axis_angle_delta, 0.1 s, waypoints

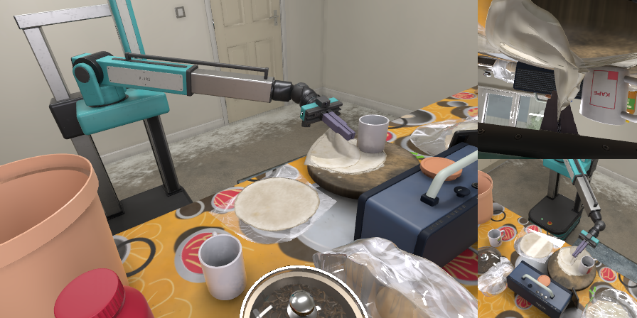R 797 578 857, 97 -11 -23, 12 99 0, 2. Camera 1330 -21 1246, -79 35 -50, 47 87 -12

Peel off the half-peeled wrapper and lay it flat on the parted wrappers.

position: 0.0 1.1 -1.0; rotation: -0.13 -0.97 -0.23 4.4; gripper: 0.0
